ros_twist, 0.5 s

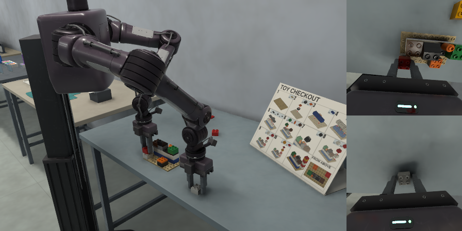R 430 -242 19, 0 0 -100, 73 -68 0, 44. L 240 17 51, 0 0 -100, 67 -74 0, 30. Base. Camera 376 -1151 658, -1 93 -37, 100 -1 -7

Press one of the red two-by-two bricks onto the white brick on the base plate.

right_twist: {linear: {x: 0.000, y: 0.000, z: 0.000}, angular: {x: 0.00, y: 0.00, z: 0.00}}
right_gripper: {position: 0.044}
left_twist: {linear: {x: -0.001, y: 0.000, z: -0.010}, angular: {x: 0.00, y: 0.00, z: 0.00}}
left_gripper: {position: 0.000}
cmd_vel: {linear: {x: 0.000, y: 0.000}, angular: {z: 0.000}}
